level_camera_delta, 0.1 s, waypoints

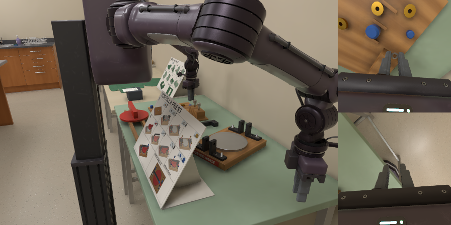R 321 427 507, -1 100 0, -19 0 -98, 22. L 125 489 1467, 0 100 0, 69 -1 72, 14. Base. Camera 1396, -1 37 93, 100 2 0

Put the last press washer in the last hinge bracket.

R500500499500500500500 L508450429500519501496 B500500500
